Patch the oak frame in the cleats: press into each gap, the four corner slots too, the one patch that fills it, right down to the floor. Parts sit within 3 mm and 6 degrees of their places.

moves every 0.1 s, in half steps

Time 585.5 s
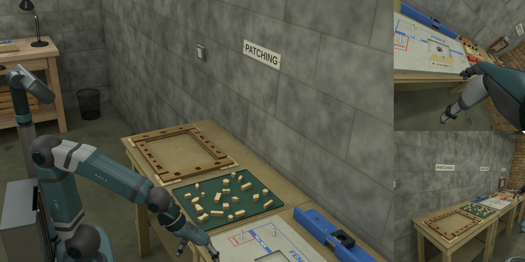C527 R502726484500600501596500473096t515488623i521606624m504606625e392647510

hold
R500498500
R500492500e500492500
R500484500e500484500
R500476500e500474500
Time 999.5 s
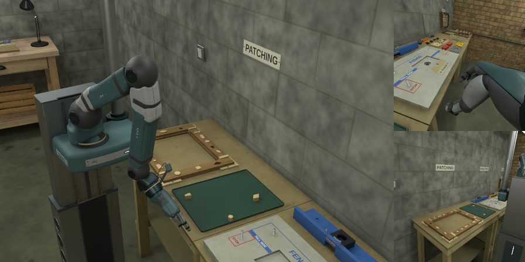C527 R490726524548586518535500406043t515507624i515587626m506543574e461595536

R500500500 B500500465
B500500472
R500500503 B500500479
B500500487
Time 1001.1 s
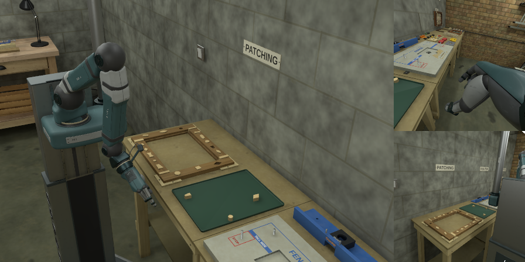C527 R459725561550586514528500404043t515507624i515587626m506543574e431595571

B479500500
B493500501
B500500505
B501500512
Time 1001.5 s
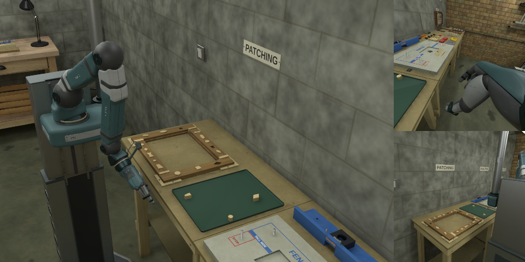C527 R458726563550586515528500404043t515507624i515587626m506543574e429595576

B500500520
R499498504 B500500528
B500500535
B500500542
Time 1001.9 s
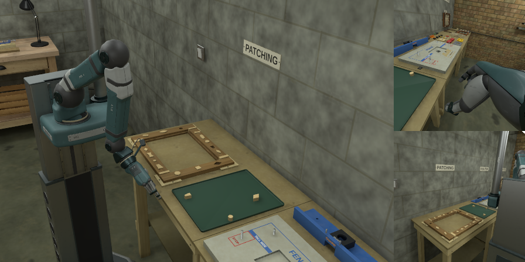C527 R462725570549586518535500406043t515507624i515587626m506543574e433595580

R502500501 B500500548
B500500555
B500500560
R500500500500500500500 B500500566
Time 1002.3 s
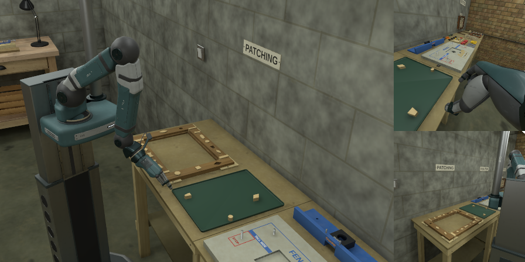C527 R472725588545586526551500414043t515507624i515587626m506543574e440595591

B500500571
B500500575
B500500578
B500500582
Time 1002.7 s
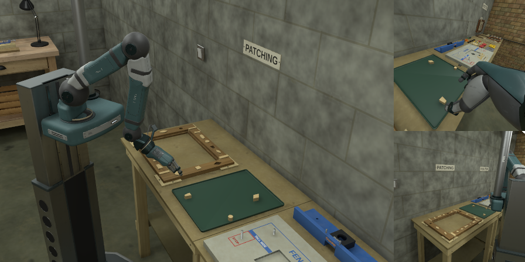C527 R478725608539586534566500425043t515507624i515587626m506543574e447595607

B500500585
B500500587
B500500589
R499500502 B500500589
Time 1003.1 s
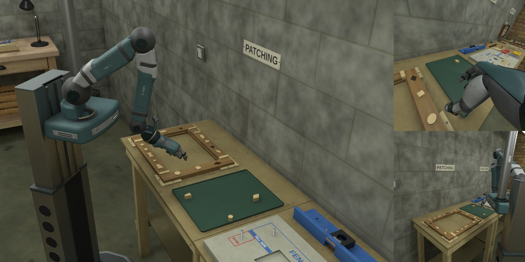C527 R481726639528586544584500446043t515507624i515587626m506543574e451595627

B500500590
B500500589
B500500587
B500500586
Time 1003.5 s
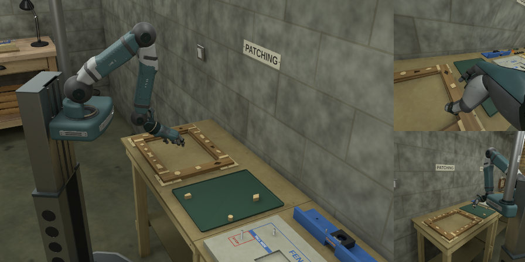C527 R475726668516586549595500469043t515507624i515587626m506543574e449595648

B500500583
B500500580
B500500576
B500500573
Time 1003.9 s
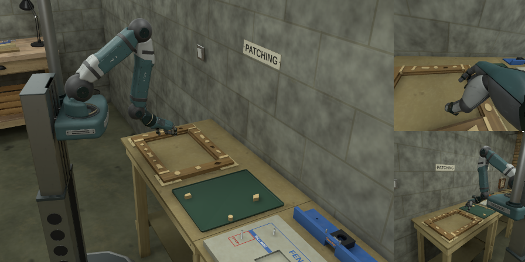C527 R464726691504586552600500492043t515507624i515587626m506543574e443595667

B500500568
B500500562
R501500498 B500500556
B500500551
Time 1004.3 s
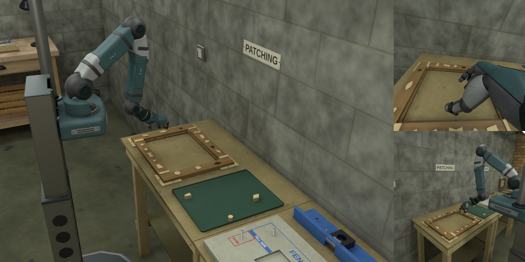C527 R452726707495586552600500509043t515507624i515587626m506543574e436595680

B500500544
B500500537
B500500530
B500500523
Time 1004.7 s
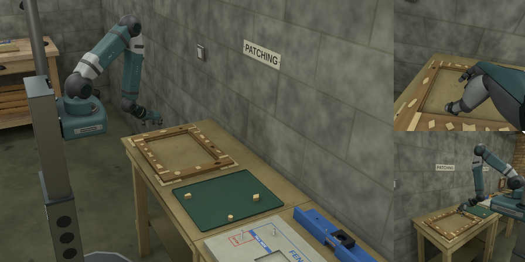C527 R445726714491586551598500518043t515507624i515587626m506543574e430595687

B500500516
R501500498 B500500509
hold
hold
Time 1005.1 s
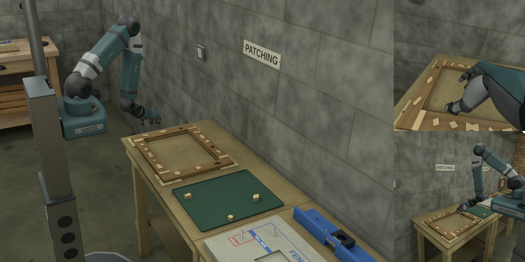C527 R443726716489586551598500521043t515507624i515587626m506543574e428595689

R502500497t500501500i500501500
R514504490500504500500t500512500i500490500
R529508479500512500500
R554514457502522501500t500511500i500490500
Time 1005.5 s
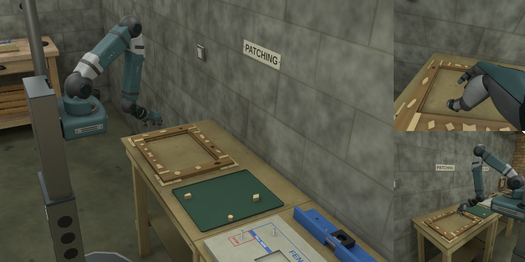C527 R447727714492585551599500516029t515516624i515578626m506543574e431596687

R573520437503530500500t500509500i500488500
R582524421503534500500t500508500i500493500
R582526411503536500500t500502500i500493499
R579526404503538500500t500503500
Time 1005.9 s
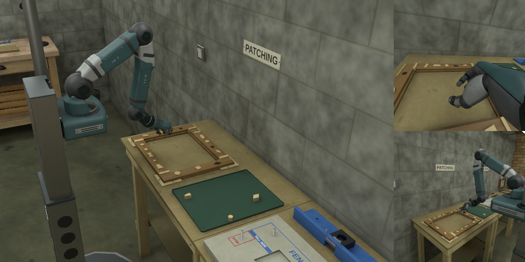C527 R461731700503584553600500495018t515524624i515570626m506543574e443601678

R574526398501538498500t500501499i500495499
R569526390501538498500t501502499i501495499m500500497
R563526385501538498500t500501500i500499500m500500501
R555524382501538498500t500503500i500499500m500500499
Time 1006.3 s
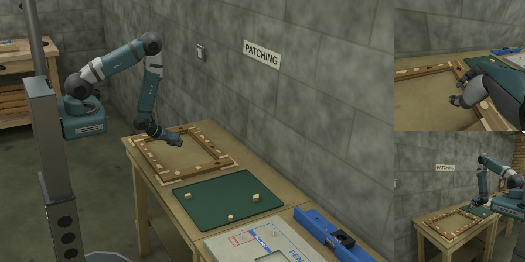C527 R477737677519583552594500466014t515525624i516566625m506543573e454607663

R547524379501538498500t500501501i500503501m500500502
R539526374501538498500t500502500i500498500m500501500
R531526371501538498500t500499500i500501500m500500501
R523526370501538498500
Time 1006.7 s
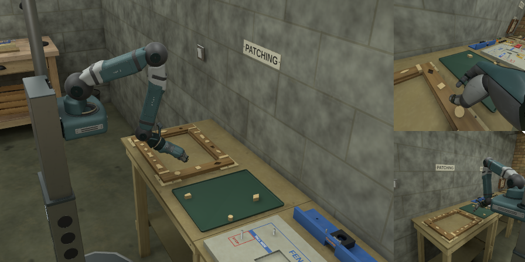C527 R486742652532582547582500443013t515527624i516566625m506544574e460613645

R517526368501538498500
R508526366501538498500
R500524366501536498500
R492524368500536497500
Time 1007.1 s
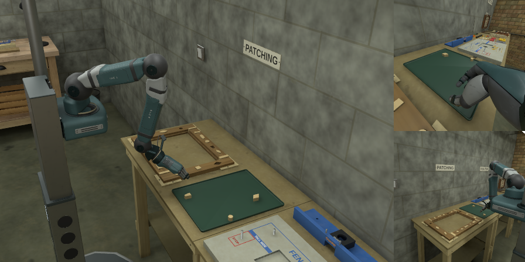C527 R488747626544581538565500424015t515526624i516567625m506543574e461619625

R485524378500534497500
R486518405501526498500
R487512438500518500500
R491504467
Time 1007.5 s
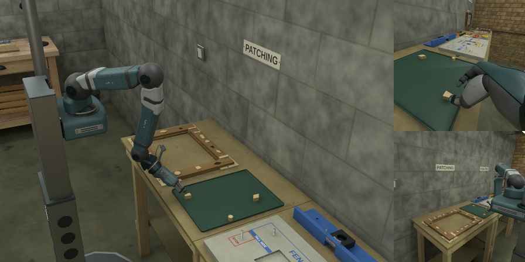C527 R485751609551580531551501414015t515526624i516567625m506543574e459624610

hold
R498500496
hold
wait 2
R507500505500498500500
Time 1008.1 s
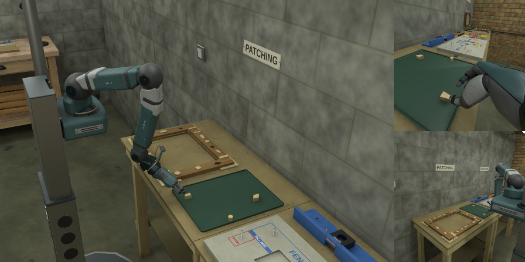C527 R485751608551581530551500414015t515526624i516567625m506543574e458624609

R513500509500496500500
R524504514500494500500
R529510518500494500500
R526520515500494500500
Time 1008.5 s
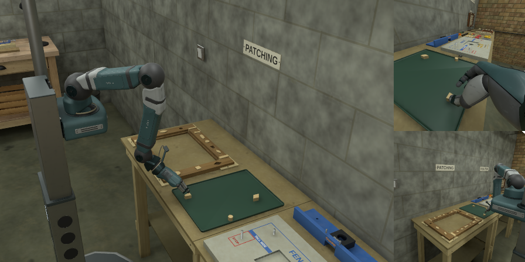C527 R490752611550581532554500416015t515526624i516567625m506543574e459624611

R515530510500496500500
R507534505
R500532503
R499526502
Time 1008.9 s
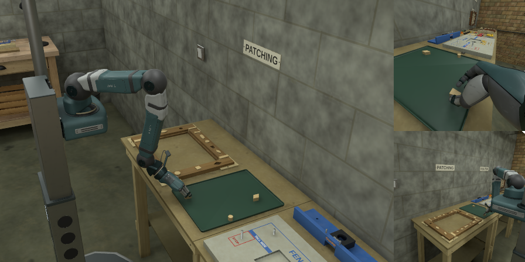C527 R491759612549581533555500417015t515526624i516567625m506543574e461631612

R500516500
R500508500
hold
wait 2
Rt500505500i500496500
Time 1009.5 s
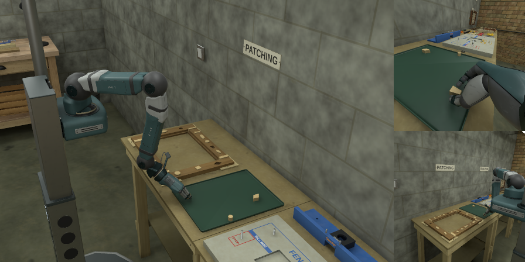C527 R491760612549581533555500417015t515526624i516567625m506543574e462633612

hold
hold
Rt500504500i500496500
Rt500503500i500496500
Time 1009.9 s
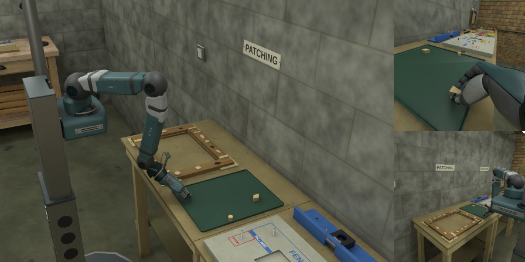C527 R491760612549581533555500417007t515531624i516563625m506543574e462633612

Rt500503500i500496500
Rt500501500
Rt500503499i500497499m500500499
Rm500500497
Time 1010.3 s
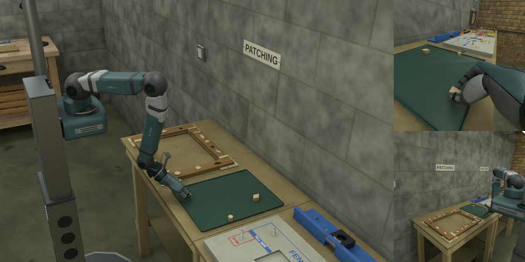C527 R491760612549581533555500417005t515532624i516561625m506543574e462633612

Rt500505499i500496499
Rm500500497
Rt500504499m500500497
hold
Rm500500498
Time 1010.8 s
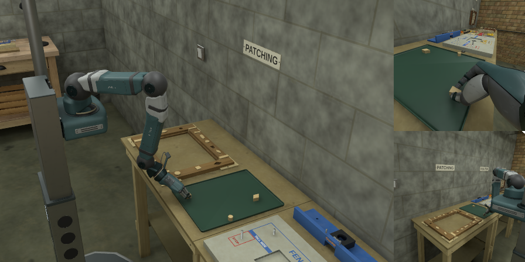C527 R491760612549581533555500417004t515533624i515560625m506544570e462633612

hold
R500500500499498502500
R501500498497496505500
R503500500492490511500
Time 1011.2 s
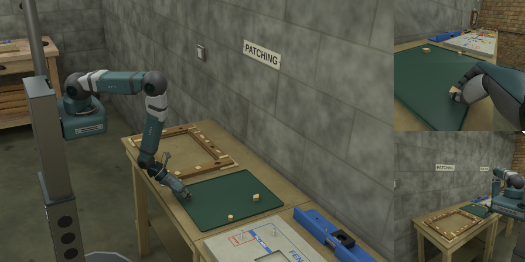C527 R491760612547582532557500418004t515533624i516560625m506544569e461632612

R504498501487482518500
R505498503482476522500
R506498502481474521500
R506498502481474521500
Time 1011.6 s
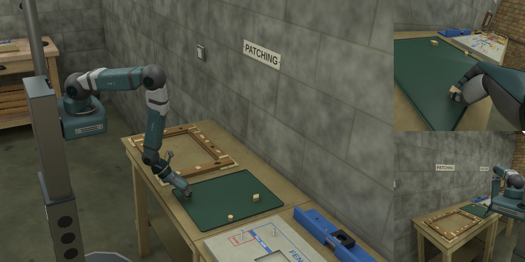C527 R492760612529591528570499428004t515533624i516560625m506544569e461627613

R504498501482472519500
R503498502481472516500
R503500502481472516500
R505500503481470513500
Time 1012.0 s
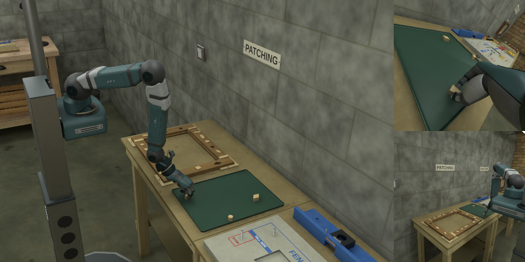C527 R492760612513597519583500444004t515533624i516560625m506544569e460622615

R504500505481470513500
R502500504480470511500
R502500504480470511500
R504500505480468508500
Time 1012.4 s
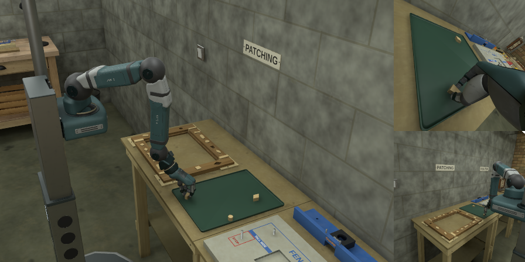C527 R492760612503600507593500463004t515533624i516560625m506544569e460620616

R504500505480468508500
R502500504479470505500
R499500504481472503500
R499502504483476503500
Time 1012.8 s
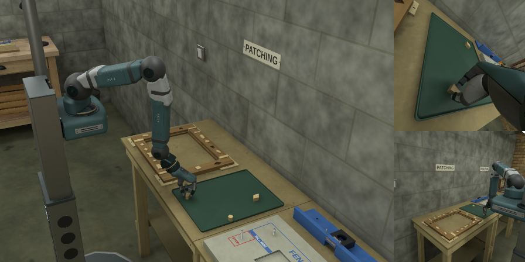C527 R492760612499600493599499484004t515533624i516560625m506544569e460620618

R500502503489482502500
R500496503494490501500
R499488502
R500480500
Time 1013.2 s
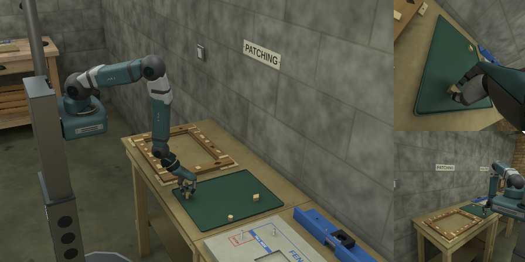C527 R492759613499599489599500490004t515533624i516560625m506544569e460619619

R500472500500500500500
R500474500
hold
hold
